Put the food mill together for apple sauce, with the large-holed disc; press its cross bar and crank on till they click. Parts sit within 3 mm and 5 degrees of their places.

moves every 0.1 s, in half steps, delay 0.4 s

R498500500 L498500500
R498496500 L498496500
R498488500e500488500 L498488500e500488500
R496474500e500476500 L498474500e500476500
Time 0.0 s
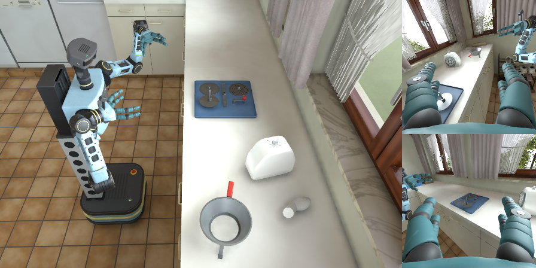C547 R430715491574507567566507426111t519434631i519566631m481566631r481434631e399785436 L445716607544507410412523459112t519566631i519434631m481434631r481566631e398785665

R496460500e500462502 L496460500e500462500
R496448500e500448500 L496446500e500448500
R498436500e498436496 L496434500e502436502
R498430500e497430494 L498430500e504432502
R498432500e498434496 L498434500e502436502
R498434498e500436496 L498436500e502436500
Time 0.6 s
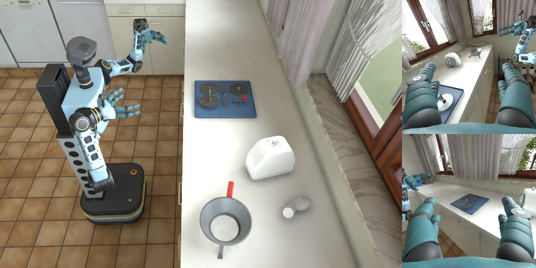C547 R430712491574507567566507426111t519434631i519566631m481566631r481434631e399781436 L445713607543507410412522459112t519566631i519434631m481434631r481566631e398781666

R496440498e500442500 L498440500e500442500
R496442500e500444500 L498440500e500442500
R496442500e500444500 L496442500e500442500
R498444500e500446502 L496444498e500446500
R498444500e500446502 L496444500e500446500
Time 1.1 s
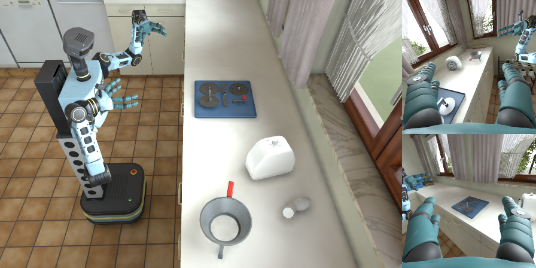C547 R431699491574507567566507426111t519434631i519566631m481566631r481434631e398768435 L445700607543507410412522459112t519566631i519434631m481434631r481566631e398769666

R498444500e500446502 L498444500e500444500
R498442500e500444502 L498442500e500444500
R496440500e500442502 L498442500e500442500
R496438500e500440500 L498438500e500440500
R496440500e500440500 L496438500e500440500
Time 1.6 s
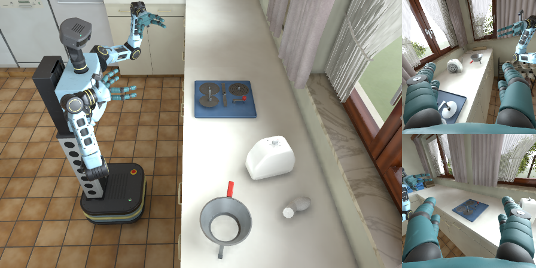C547 R430688491574507567566507426111t519434631i519566631m481566631r481434631e398757435 L445689607543507410412522459112t519566631i519434631m481434631r481566631e398757666

R498440500e500442500 L496440500e502442500
R498444500e502446502 L496444500e500446498
R498452500e505456507 L498452500e498454496
R496464500e505468509 L498464500e496464497
hold
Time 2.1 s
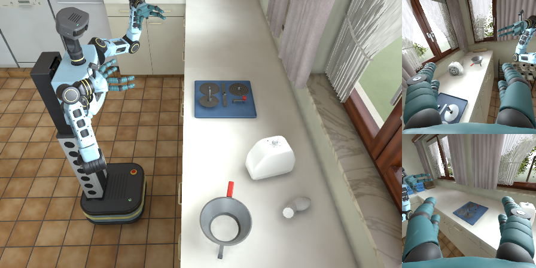C547 R430676491574507567566507426111t519434631i519566631m481566631r481434631e398745435 L445677607543507410412522459112t519566631i519434631m481434631r481566631e398746666

R498490500
hold
hold
hold
hold
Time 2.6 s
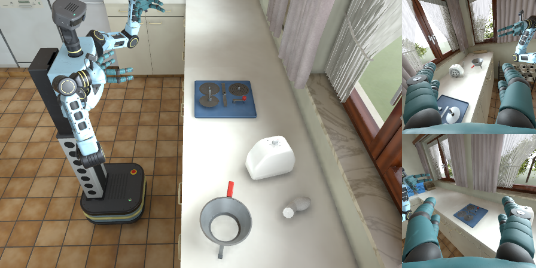C547 R430668491574507567566507426111t519434631i519566631m481566631r481434631e399737436 L445669607544507410412522459112t519566631i519434631m481434631r481566631e398737665

B501499499
B505494496
L498498498 B511486492
B518478487
B523471482
B528464478
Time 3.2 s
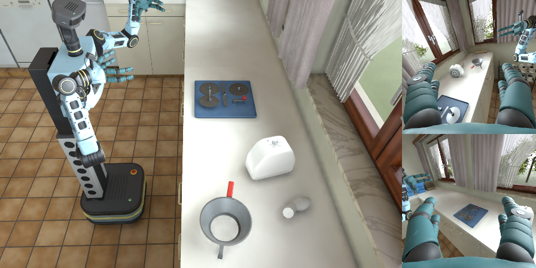C547 R431667491574507567566507425111t519434631i519566631m481566631r481434631e399737436 L445668607543507410412522459112t519566631i519434631m481434631r481566631e398737665

B533458475
B537453472
B539449469
B541446467
B543445467
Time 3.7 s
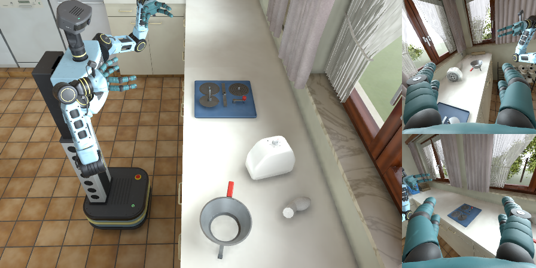C547 R438667475578507563562507422111t519434631i519566631m481566631r481434631e403737422 L458668590539507408410522464112t519566631i519434631m481434631r481566631e414736650

B543445467
B542445467
B540447468
B538451470
B535455472
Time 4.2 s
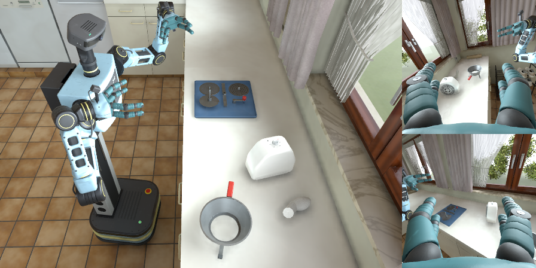C547 R450667439584507553553507415111t519434631i519566631m481566631r481434631e409737390 L484668550528507404406522474112t519566631i519434631m481434631r481566631e447737616

B532460475
B527466480
B521473484
B515481488
B509489493
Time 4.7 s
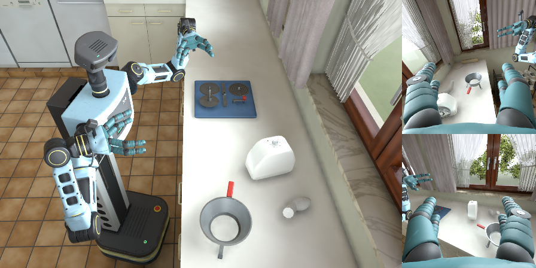C547 R458667400590507543543507410111t519434631i519566631m481566631r481434631e412737357 L504668507517507402404522485112t519566631i519434631m481434631r481566631e475736577

hold
hold
hold
hold
hold
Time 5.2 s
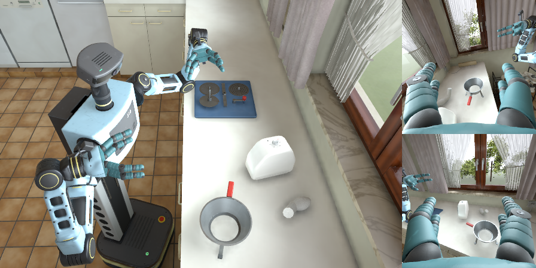C547 R460667382592507538538507408111t519434631i519566631m481566631r481434631e412736341 L512668486511507401403522491112t519566631i519434631m481434631r481566631e487737558

hold
hold
R495498503
hold
hold
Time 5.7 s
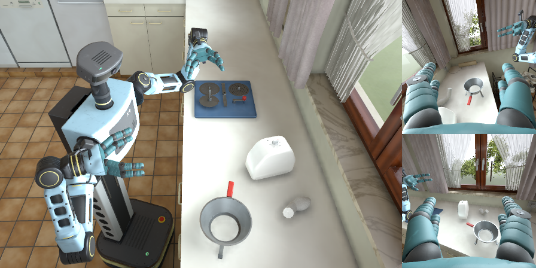C547 R460667383592507538538507408111t519434631i519566631m481566631r481434631e412737341 L512668487511507401403522491112t519566631i519434631m481434631r481566631e487736558

hold
hold
E504502
E524513
E555530
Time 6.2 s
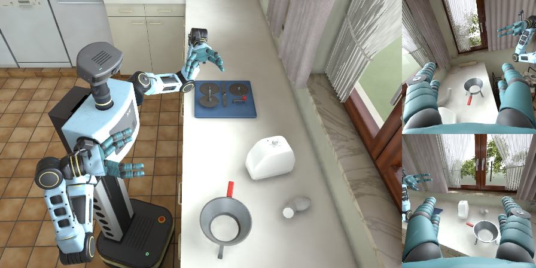C547 R460667383592507538538507408111t519434631i519566631m481566631r481434631e412737341 L512668487511507401403522491112t519566631i519434631m481434631r481566631e487736558

E588549
E610561
E613562
E596553
E563534
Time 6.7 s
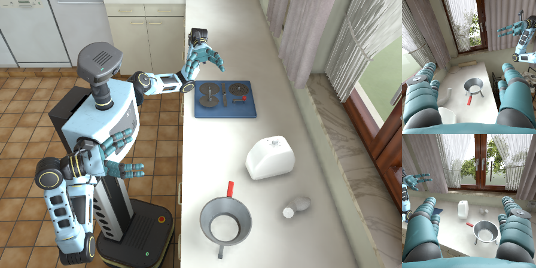C547 R460667383592507538538507408111t519434631i519566631m481566631r481434631e412737341 L512668487511507401403522491112t519566631i519434631m481434631r481566631e487736558

hold
hold
hold
hold
hold
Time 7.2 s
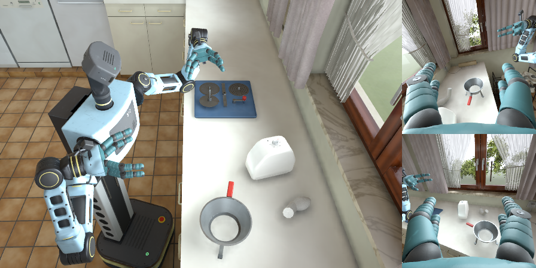C547 R460667383592507538538507408111t519434631i519566631m481566631r481434631e412737341 L512668487511507401403522491112t519566631i519434631m481434631r481566631e487736558

hold
L522512512501492504500t500495500i500505500m500505500r500495500
L548524526502482509500t500488500i500512500m500512500r500488500
L579538542502470513500t500488500i500512500m500512500r500488500
L598548554503462515500t500489500i500511500m500511500r500489500
L609556560505458517500t500489500i500511500m500511500r500489500
L612558564505456517500t500489500i500511500m500511500r500489500
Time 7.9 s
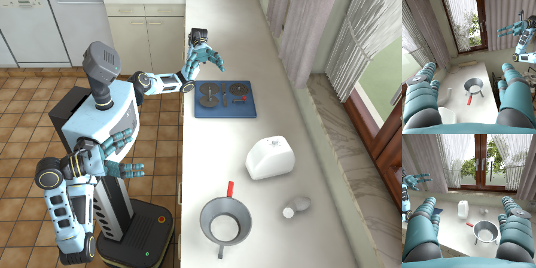C547 R460667382592507538538507408111t519434631i519566631m481566631r481434631e412737341 L513669487512507401403522490112t519565631i519435631m481435631r481565631e487737558

L611560566505456517500t500489500i500511500m500511500r500489500
L610562572505454517500t500489500i500511500m500511500r500489500
L605564577504454519500t500489500i500511500m500511500r500489500
L602566581506454520500t500488500i500511500m500511500r500489500
L597566586506454520500t500488500i500512500m500512500r500488500
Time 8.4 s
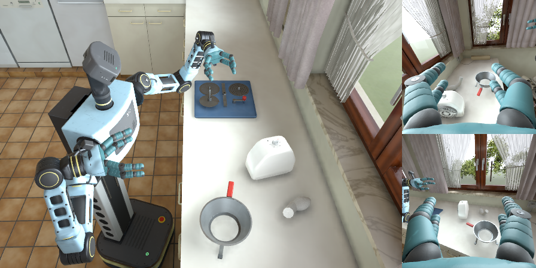C547 R460667383592507538538507408111t519434631i519566631m481566631r481434631e412737341 L532678497533511406406513468076t519545631i519453631m481453631r481547631e482740562

L593566589504454519500t500489500i500512500m500512500r500488500
L586570594504452519500t500494500i500511500m500511500r500489500e484502511
L581570597504452519500t500496500i500506500m500506500r500494500
L576572602504452519500t500496499i500504499m500504499r500496499
L571572605504452519500t500499500
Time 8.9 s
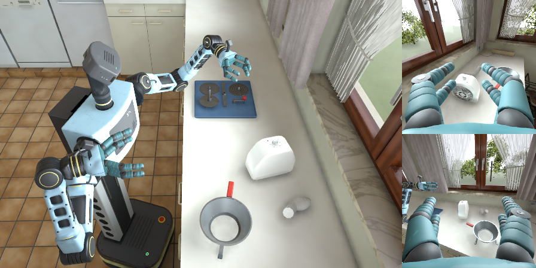C547 R460667383592507538538507408111t519434631i519566631m481566631r481434631e412737341 L554691512557519420418503442043t519528631i519469632m481469632r481531632e477741565

L565572608504452519500r500498500
L558574611504452521500t500501500i500501500m500501500r500499500
L551574614504450521500e490498508
L545576615502450521500
L539576615502450521500
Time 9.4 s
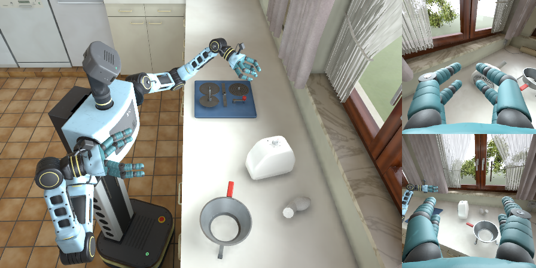C547 R460667383592507538538507408111t519434631i519566631m481566631r481434631e412737341 L571705532575530441440494420024t519519631i519479631m481479631r481521631e474741567

L532576616502450521500
L524576619504450521500
L516576619504450521500
L508576618502450519500e497496506
L500576616502450521500e500498502
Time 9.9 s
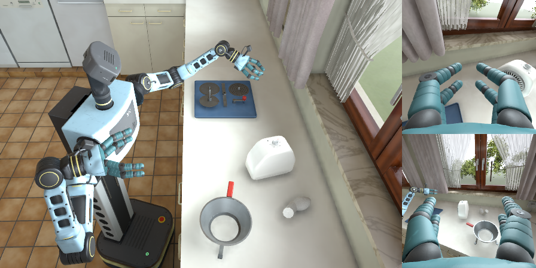C547 R460667383592507538538507408111t519434631i519566631m481566631r481434631e412737341 L582721555585542468469489405024t519520631i519480631m481480631r481520631e472740569

L492574613502450521500
L487574611502450521500
L479572610502452521500
L473572607502452521500
L466570603502450521500
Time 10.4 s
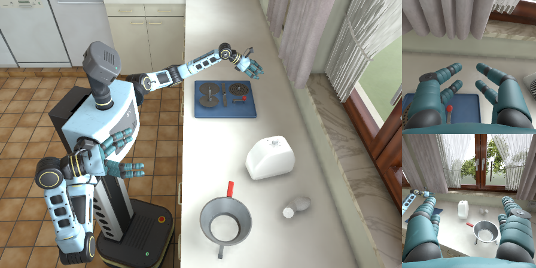C547 R460667383592507538538507408111t519434631i519566631m481566631r481434631e412737341 L586737578584555496503488401024t519520631i519480631m481480631r481520631e471739571

L460570600502450521500
L455568597502450521500
L452570592502452521500
L454578581501456518500e506488499
L458588567501464516500e508488500
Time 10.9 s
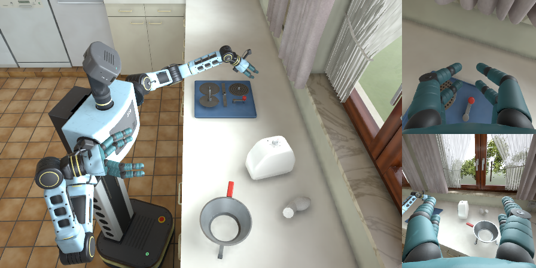C547 R460667383592507538538507408111t519434631i519566631m481566631r481434631e412737341 L582752600572566521536491407024t519520631i519480631m481480631r481520631e471737572

L471588545500474510500e507496497
L481580527e506510491
L488556512e503512493
L493530503
hold
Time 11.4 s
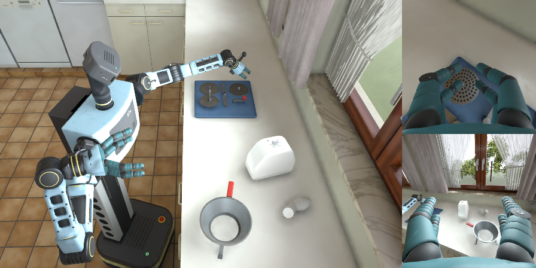C547 R460667383592507538538507408111t519434631i519566631m481566631r481434631e412737341 L573767618553574541563498422024t519520631i519480631m481480631r481520631e472735572

hold
hold
hold
hold
L496496499
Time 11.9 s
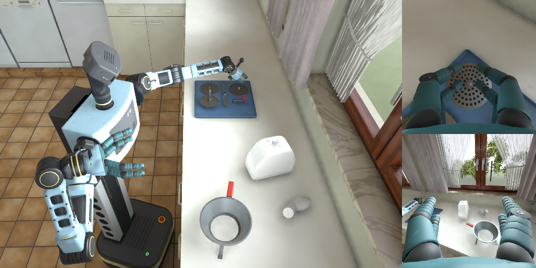C547 R460667383592507538538507408111t519434631i519566631m481566631r481434631e412737341 L571778622549576544567500426024t519520631i519480631m481480631r481520631e472737571

hold
L494496499
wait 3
L500518500
L502538500
L504554499
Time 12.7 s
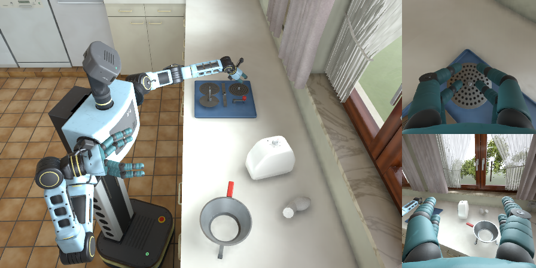C547 R460667383592507538538507408111t519434631i519566631m481566631r481434631e412737341 L571778622549576544567500426024t519520631i519480631m481480631r481520631e472737571

L502558498502500502500
L500550498
L498540500e510502490
L496524499
L496512499
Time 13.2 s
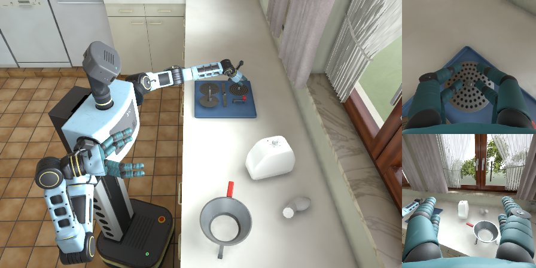C547 R460667383592507538538507408111t519434631i519566631m481566631r481434631e412737341 L571784622549576544567500426024t519520631i519480631m481480631r481520631e473738570

hold
hold
hold
Lt500495500i500505500m500505500r500495500
hold
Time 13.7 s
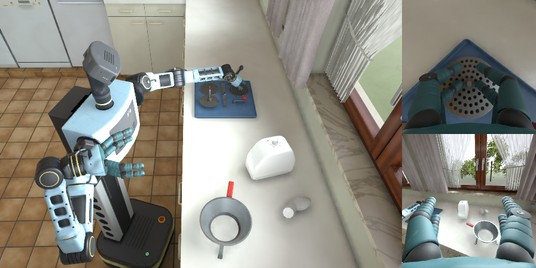C547 R460667383592507538538507408111t519434631i519566631m481566631r481434631e412737341 L571791622548576545567501426024t519520631i519480631m481480631r481520631e475739568

Lt500495500i500505500m500505500r500495500
Lt500495500i500505500m500505500r500495500
Lt500495500i500505500m500505500r500495500
Lt500495500i500505500m500505500r500495500
Lt500495500i500505500m500501500r500499500
Lt500495500i500505500m500499500r500500499
Lt500495500i500505500r500500499
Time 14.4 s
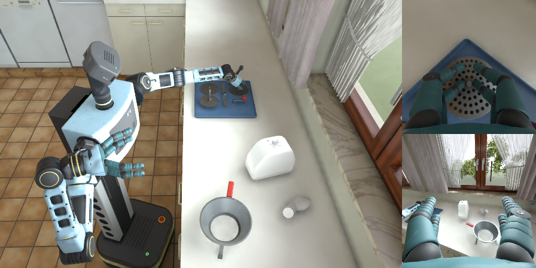C547 R460667383592507538538507408111t519434631i519566631m481566631r481434631e412737341 L572791622548576544567501426012t519514631i519486631m481486631r481515631e475739568

Lt500498500i500503500m500502499r500498499
Lt500496497i500507496m500510496r500490496
Lt500495497i500509495m500512496r500488496
Lt500498499i500503498m500506498r500494498
hold
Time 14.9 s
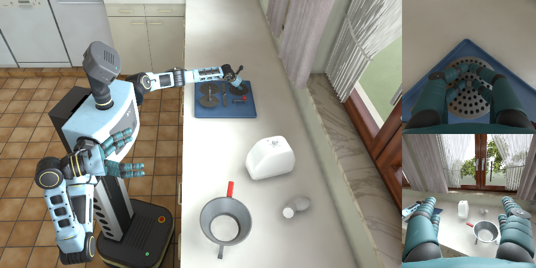C547 R460667383592507538538507408111t519434631i519566631m481566631r481434631e412737341 L572791622548576544567501426000t519506631i519492631m481486631r481513631e475739568

hold
L498470498
L497440493
L500416469500506498500
L502410437500512500500
L506412405500518500500
L506418383500520500500
L507422371498524500500e480484519
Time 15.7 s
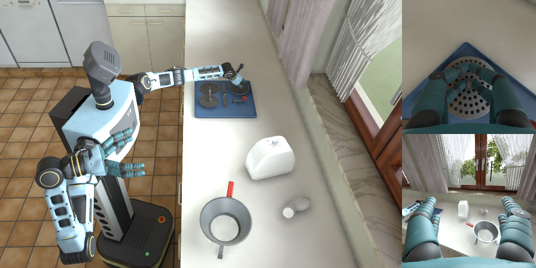C547 R460667383592507538538507408111t519434631i519566631m481566631r481434631e412737341 L572786622548576545567501426000t519506631i519493630m481488631r481512631e474738569

L505426367498524500500
L504428364498526502500
L502428366498526500500
L498428365500528502500
L496430365498528500500
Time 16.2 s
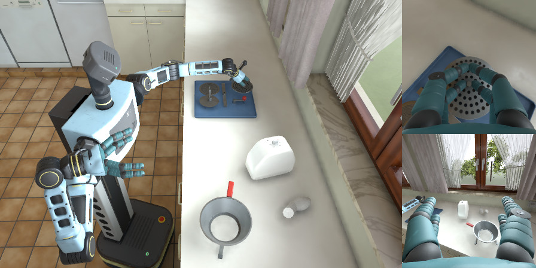C547 R460667383592507538538507408111t519434631i519566631m481566631r481434631e412737341 L574770602553575539558501419000t519506631i519493630m481488631r481512631e468733575

L494432364498530500500e521502488
L492434364498530500500
L490436362500532502500
L490436362500532502500
L489438359500532500500
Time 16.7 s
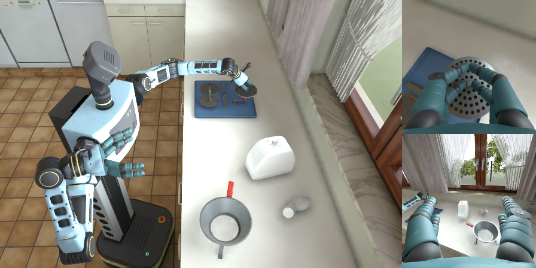C547 R460667383592507538538507408111t519434631i519566631m481566631r481434631e412737341 L574756576559575529543501410000t519506631i519493630m481488631r481512631e468731576

L487440359498532500500
L483444358498534500500e550516455
L481446358498536500500
L481450356500536500500
L479454355500536500500
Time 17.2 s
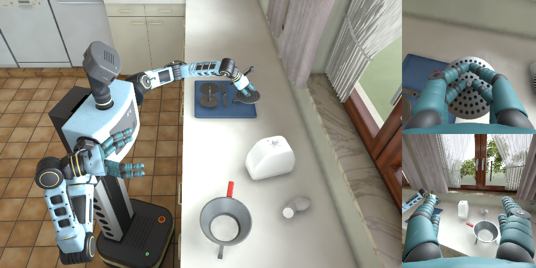C547 R460667383592507538538507408111t519434631i519566631m481566631r481434631e412737341 L573744548563576516523501403000t519506631i519493630m481488631r481512631e474732572

L477458355500536500500
L475464355498538500500e552506431
L475468355498538500500
L473472356498538500500
L473478356500538500500
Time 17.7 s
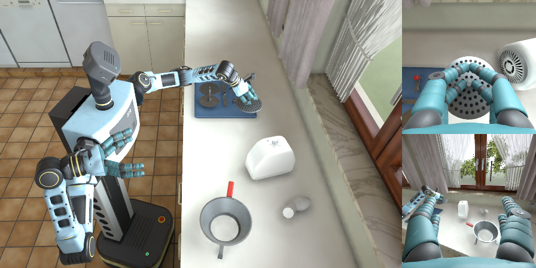C547 R460667383592507538538507408111t519434631i519566631m481566631r481434631e412736341 L570735520565576501500501400000t519506631i519493630m481488631r481512631e484734562

L471482356500538500500
L469488353498538500500e536498419
L467492353498538500500e530502418
L467496355498538500500e527500416
L467496357498538500500e522498417
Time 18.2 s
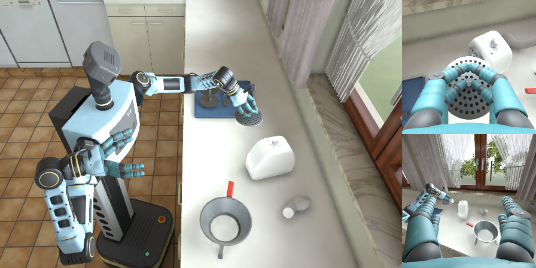C547 R460667382592507538538507408111t519434631i519566631m481566631r481434631e412736341 L566729491563576485475501403000t519506631i519493630m481488631r481512631e494734549

L465500357498538500500e520492416
L463504356498536500500e514496415
L462508358500536500500e510494414
L460514360498534498500e506494416
L460520362498534500500e500498416
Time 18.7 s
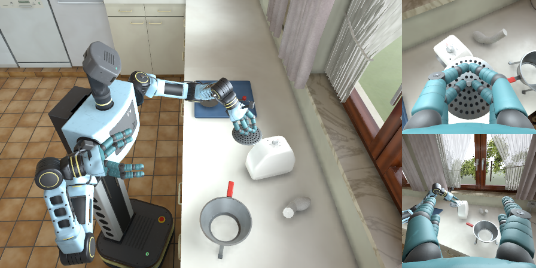C547 R460667382592507538538507408111t519434631i519566631m481566631r481434631e412736341 L560728461557576469452501413000t519506631i519493630m481488631r481512631e500734533

L458526361498534500500
L455534365498532500500
L453540367498530500500
L452548370498530500500
L451554374498528500500e477506420
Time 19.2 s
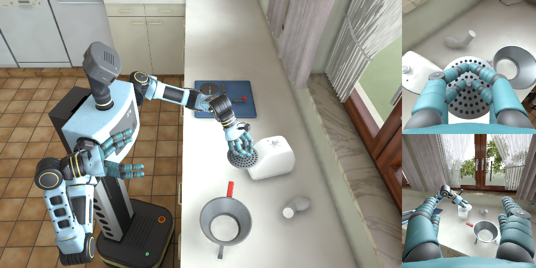C547 R460667382592507538538507408111t519434631i519566631m481566631r481434631e412736341 L553731432548576457432501426000t519506631i519493630m481488631r481512631e503733516

L451560376498528500500
L450566380498526500500
L449570386498526500500
L451574397498522500500
L462576423498518500500
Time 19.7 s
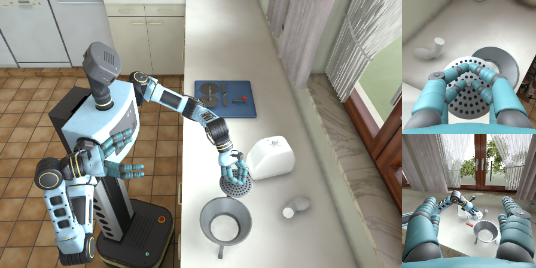C547 R460667382592507538538507408111t519434631i519566631m481566631r481434631e412736341 L544740405538577448419501442000t519506631i519493630m481488631r481512631e500732500

L475572452
L486552479
L495530495498502500500
hold
hold
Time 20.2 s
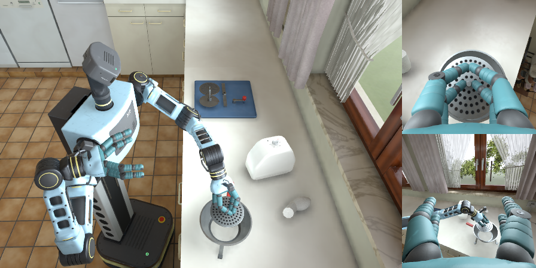C547 R460667382592507538538507408111t519434631i519566631m481566631r481434631e412736341 L535754383529577443411501455000t519506631i519493630m481488631r481512631e494733485

hold
hold
hold
hold
L497498504
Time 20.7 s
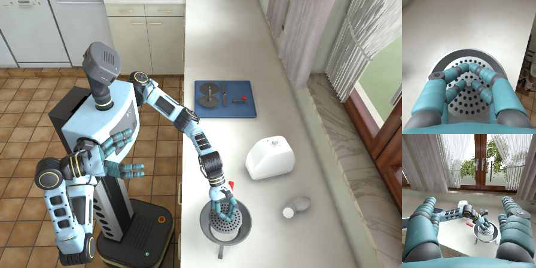C547 R460667382592507538538507408111t519434631i519566631m481566631r481434631e412736341 L534759381529576442410501457000t519506631i519493630m481488631r481512631e492735484

hold
L497498506
hold
hold
L499498506
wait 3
L499526504
L503556505e485528501
L503582507
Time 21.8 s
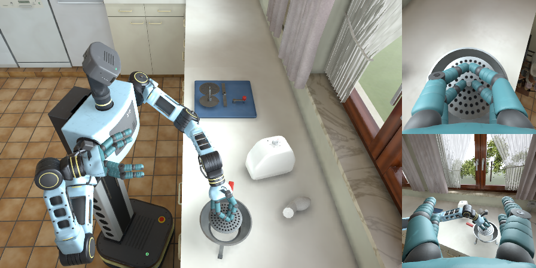C547 R460667382592507538538507408111t519434631i519566631m481566631r481434631e412736341 L534760382529576442410501457000t519506631i519493630m481488631r481512631e493735484

L503590505498500500500
L501586504
L499576506
L497558506
L497542506
L497524504
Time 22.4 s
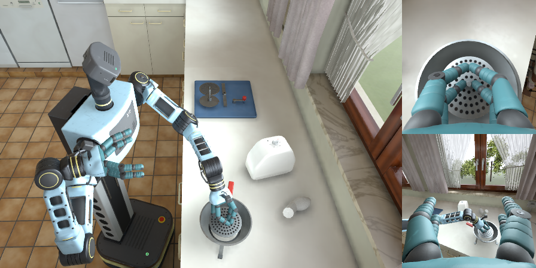C547 R460667382592507538538507408111t519434631i519566631m481566631r481434631e412736341 L535770382529576442410501457000t519506631i519493630m481488631r481512631e491740485

hold
hold
hold
Lm500505498
Lt500502500i500499500m500502499r500498499
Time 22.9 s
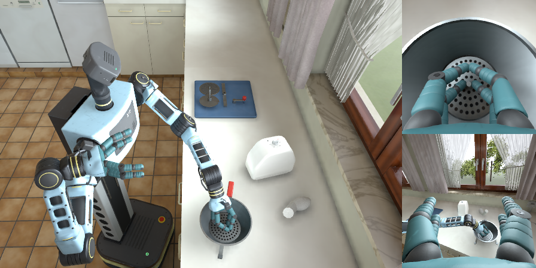C547 R460667382592507538538507408111t519434631i519566631m481566631r481434631e412736341 L535782382529576441410501457000t519506631i519493630m481488631r481512631e488744485

Lt500509500i500492500m500496500r500504500
Lt500513500i500488500m500493500r500508500
Lt500511500m500493500
Lm500493500r500508500
Lm500494500r500506501
Lr500505501
Lm500496500r500504501
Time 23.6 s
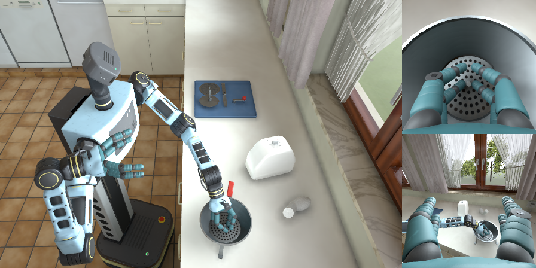C547 R460667382592507538538507408111t519434631i519566631m481566631r481434631e412736341 L535782382529576441410501457011t519514631i519487631m481485631r481514630e488744485

Lm500499500
Lm500501500
Lm500502501r500504502
hold
Lm500502500
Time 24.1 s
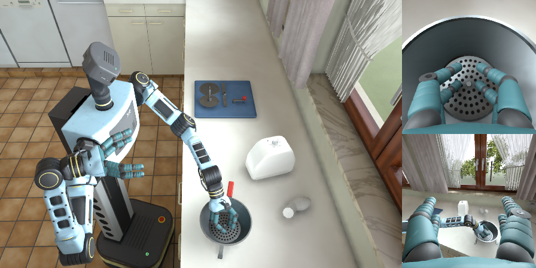C547 R460667382592507538538507408111t519434631i519566631m481566631r481434631e412736341 L535782382529576441410500457023t519520631i519481631m481478631r481520631e488744485

hold
L498496502m500502499r500501500
L498470502t500496499i500506499m500507498r500494498
L500438502t500493498i500510497m500511497r500488497
L499400504t500500501i500499501m500499501r500500501
L502378509t500503501r500504501e521458496
L509368526500496500500e524460505
L518370544500492500500
L529384571500488500500
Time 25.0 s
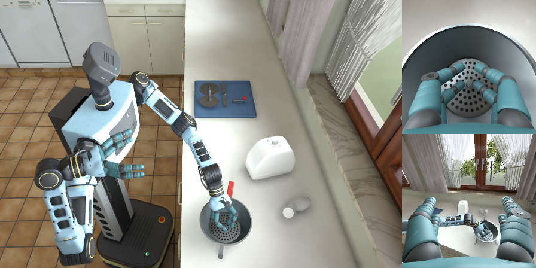C547 R460667382592507538538507408111t519434631i519566631m481566631r481434631e412736341 L535777382529576441410501457013t519515630i519487629m481486629r481514629e489743485

L539400593500484500500i500499500
L546412609500482500500
L549422617500480500500
L545430623502478500500e526490568
L543436626502476500500
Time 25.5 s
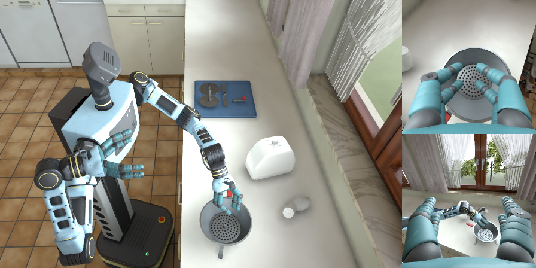C547 R460667382592507538538507408111t519434631i519566631m481566631r481434631e412736341 L538753389531576442412501453022t519519631i519481631m481481631r481520631e494736488

L542442630502476500500
L539448634502474500500
L537456637502474502500
L532462641502474502500e505502580
L529470644500474502500e499506581
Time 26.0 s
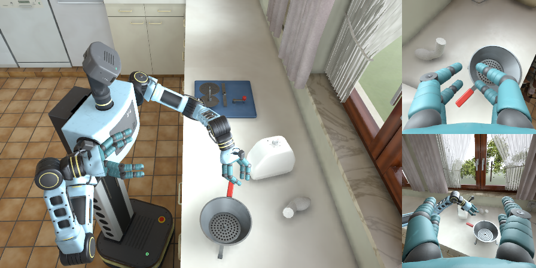C547 R460667382592507539538507408111t519434631i519566631m481566631r481434631e412736341 L547738412539576447419501441023t519519631i519480631m481481631r481520631e500733502

L525476645500472500500e494508584
L520482647502470500500e489506588
L518488648502470500500e485506589
L512494649502470500500e479506590
L510496649502470502500e472508590
